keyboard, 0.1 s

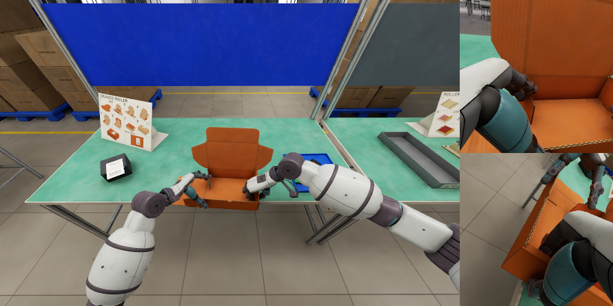R 124 660 366, 6 100 5, -100 6 7, 11, tips 21 43 151, 30 72 152, 6 76 152. L -112 625 380, 67 74 9, 1 12 -99, 119, tips 21 11 153, 34 -129 154, 4 -129 154. Base. Head 0 45. Camera 691, 0 71 71, 100 0 0

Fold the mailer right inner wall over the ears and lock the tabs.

R> x11 thumb 0 -1 1 L> x3
